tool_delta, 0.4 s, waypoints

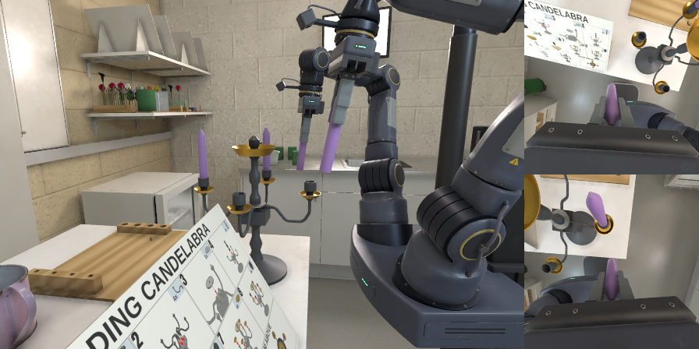R 125 81 927, -11 99 0, 0 0 100, 20. L 131 11 547, -18 98 0, 2 0 100, 20. Base. Camera 1330, 0 20 98, 100 1 0

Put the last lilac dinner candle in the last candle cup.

R525361467502491480480 L638562561500485501480 B500500500
